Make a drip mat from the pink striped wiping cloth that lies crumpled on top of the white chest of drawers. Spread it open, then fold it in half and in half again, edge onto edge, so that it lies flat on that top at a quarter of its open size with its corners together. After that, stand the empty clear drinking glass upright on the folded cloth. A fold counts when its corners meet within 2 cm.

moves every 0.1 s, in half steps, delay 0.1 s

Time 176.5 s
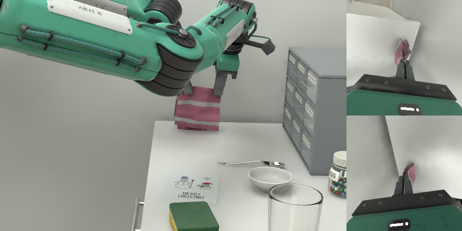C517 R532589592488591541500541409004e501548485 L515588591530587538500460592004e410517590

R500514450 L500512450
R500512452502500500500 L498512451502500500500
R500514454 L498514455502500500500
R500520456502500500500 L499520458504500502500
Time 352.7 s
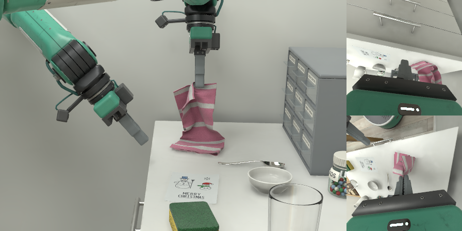C517 R519581575500596472501528596002e497511501 L492601535565576503495500600000e399531601

hold
hold
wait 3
R499504508502502500500
R502512518506502499500
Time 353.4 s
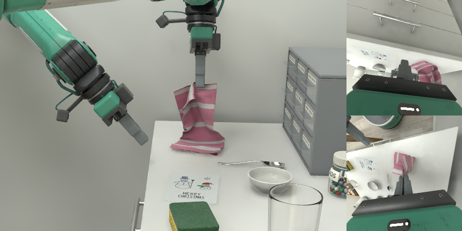C517 R519581575500596472501528596002e497511500 L492601535565576503495500600000e399531601

R506520531510504499500
R509524541514506498500
R508528545516506498500
R509528543516504498500
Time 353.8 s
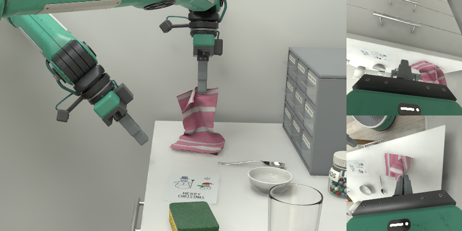C517 R521587583499598480505520598002e495515504 L492601535565576503495500600000e399531601

R507528541518504498500
R507528539518506498500
R506530535518504498500
R506530533519504496500
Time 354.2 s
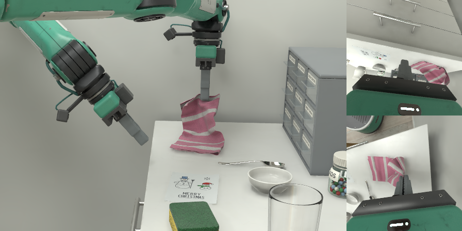C517 R523593592499600493509507599002e491521509 L492601535565576503495500600000e399531601

R506530531521504497500
R506530531521504497500
R507528527519504496500e489524511
R503528523516504498500e487518508
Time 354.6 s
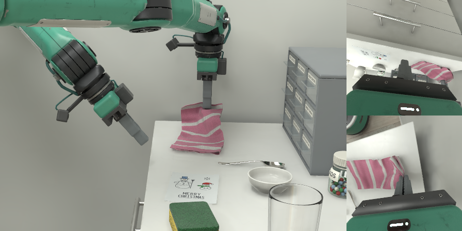C517 R525601599501600507512493599002e489526510 L492601535565576503495500600000e399531601

R502524518514502498500e489518505
R500520512512502498500e496524503
R501522510510502497500e494526501
R499520508510502499500e494522503
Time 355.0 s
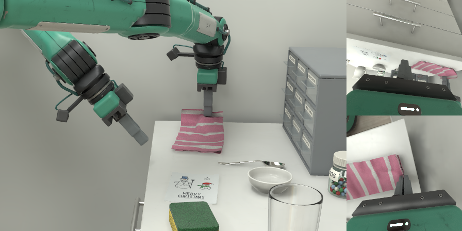C517 R527606603502599516514483598002e489530510 L492601535565576503495500600000e399531601

R497514508508500499500
R498508504506500499500
hold
hold
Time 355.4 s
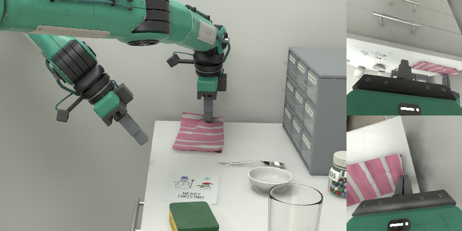C517 R527610605503598521514478597002e489532509 L492601535565576503495500600000e399531601

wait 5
R496500498
R496504500
hold
hold
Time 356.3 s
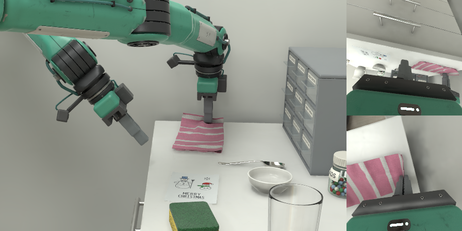C517 R527610605503598522514478597002e489533510 L492601535565576503495500600000e399531601

R498496498
hold
hold
R496496498500500500524
hold
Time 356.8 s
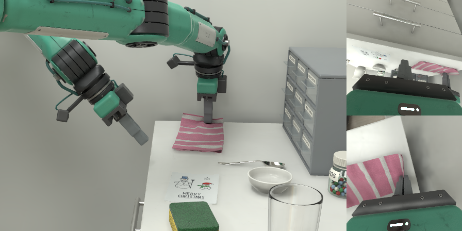C517 R527611605503598522514478597002e488533510 L492601535565576503495500600000e399531601

hold
hold
hold
R498496500
hold
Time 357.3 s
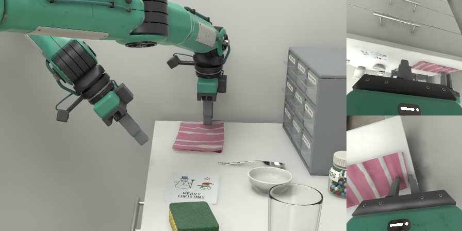C517 R527611605503598521514478597026e488533510 L492601535565576503495500600000e399531601

R494496499
R496494498
R494486497
R492480499
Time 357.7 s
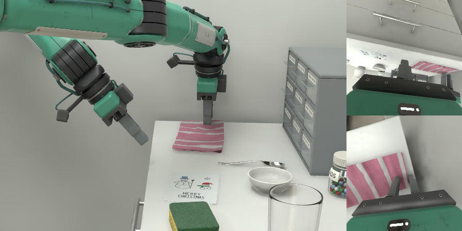C517 R527610606503598521514478597026e488533511 L492601535565576503495500600000e399531601

R490476499
R486476498
R478476497
R472478497498500500500
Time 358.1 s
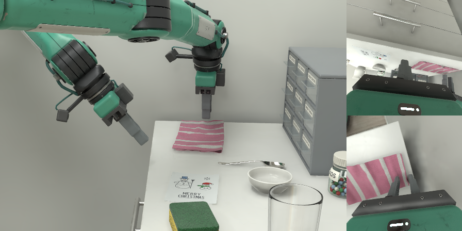C517 R525606606503598522514478597026e490530509 L492601535565576503495500600000e399531601

R474482495
R480490496
R490494499
hold
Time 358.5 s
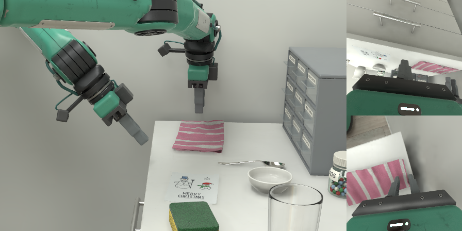C517 R521603605503598521514479597026e492527507 L492601535565576503495500600000e399531601

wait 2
R496496498
L500498502
L509500511
L519500523
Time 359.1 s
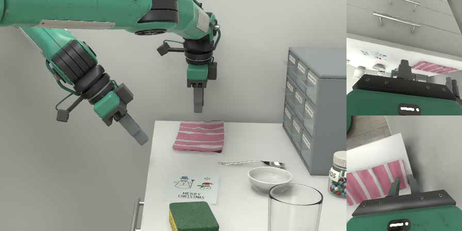C517 R520602606503598521514479597026e492527507 L492601535565576503495500600000e399531601

L532502536500502500500
L543504546
L548502550500502500500
L548502550500502500500
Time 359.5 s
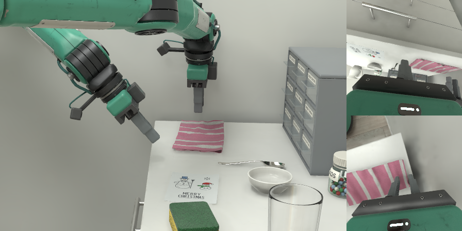C517 R521602606503598521514479597026e492527507 L499602543565576503496500600000e399530602

L548502552
L546502552500502498500
L546504550500504498500
L543508546
